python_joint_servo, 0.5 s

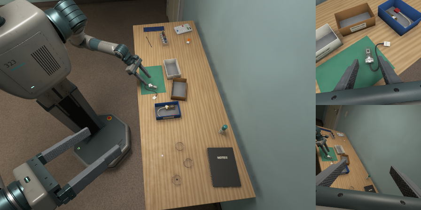R joints 60 25 -18 104 -78 84 -47, 596 -56 1448, 5 95 -32, 90 10 42, 128. L joints -45 11 30 139 -156 62 7, 274 460 925, 58 17 -80, 29 -96 0, 56. Torso joints 907. Camera 798 -63 1864, -32 38 -87, 78 62 -1
right.servo_j([1.051, 0.442, -0.308, 1.820, -1.365, 1.474, -0.825])
right.gripper.move(0.128)
left.servo_j([-0.786, 0.196, 0.521, 2.418, -2.721, 1.087, 0.128])
left.gripper.move(0.056)
torso.move(0.907)

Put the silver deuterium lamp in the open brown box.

left.servo_j([-0.729, 0.167, 0.477, 2.310, -2.770, 1.029, 0.099])
left.gripper.move(0.041)
